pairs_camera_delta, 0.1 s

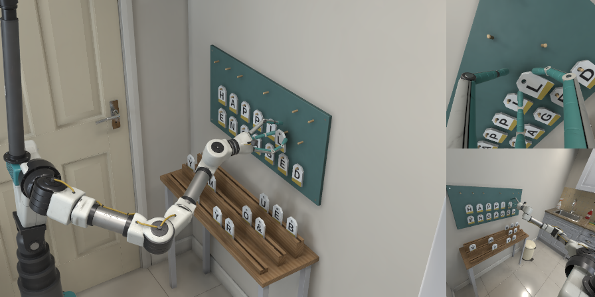R 214 -62 2148, 84 -27 47, -2 86 52, 60, tips 0 -36 199, 32 18 199, -32 18 200. Base. Camera 1536, 1 -85 -52

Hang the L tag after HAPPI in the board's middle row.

position x=+10 y=-2 z=+5 grip=-12 thumb thumb_x=+0 thumb_y=-2 thumb_z=+0 index index_x=-11 index_y=+1 index_z=-2 middle middle_x=+10 middle_y=+0 middle_z=-2 | base forward=+0 left=+0 turn_left=+0.0
